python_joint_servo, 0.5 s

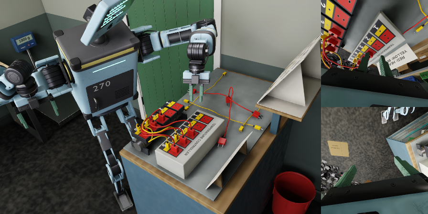R joints 137 77 -79 124 -63 115 -126, 321 -367 310, 0 0 -100, 0 100 0, 110. L joints 128 56 -95 108 100 -77 7, 510 239 223, 22 -23 -95, 71 70 0, 30. Torso joints 449. Base. Camera 1303 -342 936, -71 36 -60, 52 85 -11
right.servo_j([2.394, 1.352, -1.382, 2.172, -1.103, 2.013, -2.203])
right.gripper.move(0.110)
left.servo_j([2.243, 0.972, -1.662, 1.881, 1.740, -1.341, 0.123])
left.gripper.move(0.030)
torso.move(0.449)
base.move(0.000, 0.000, 0.000)

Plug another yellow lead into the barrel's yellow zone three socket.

right.servo_j([2.393, 1.351, -1.383, 2.173, -1.103, 2.012, -2.203])
left.servo_j([2.301, 1.042, -1.740, 2.063, 1.825, -1.644, 0.637])
base.move(0.000, 0.000, -0.001)
